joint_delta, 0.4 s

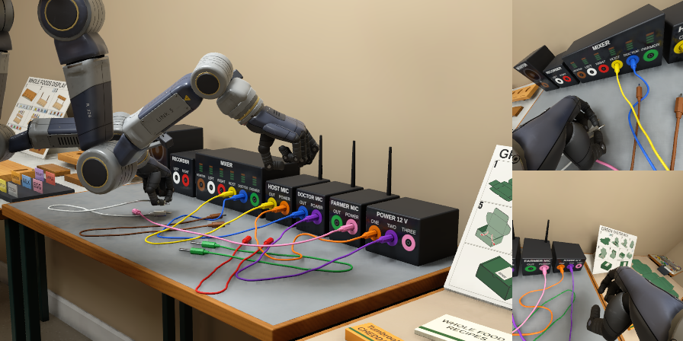R joints 48 14 16 111 20 -84 -12, 360 -522 210, 24 5 -97, 71 -69 14, 12, tips 17 28 106, 17 66 107, 7 43 74, -10 40 66, -22 39 59. L joints -86 7 43 88 -38 -74 79, 411 -2 32, 8 -14 -99, -88 -48 0, 2, tips 17 -35 106, 19 -57 108, 6 -45 63, -10 -43 56, -22 -42 51. Torso joints 681. Base. Camera -623 -1589 504, 63 75 -20, 77 -64 0

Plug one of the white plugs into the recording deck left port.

R500500500500500500500501t499500500i500500501m500500500r500500500l500500500 L522495518588522394517498t501489494i502512493m500501500r500500500l501501501 B500500500
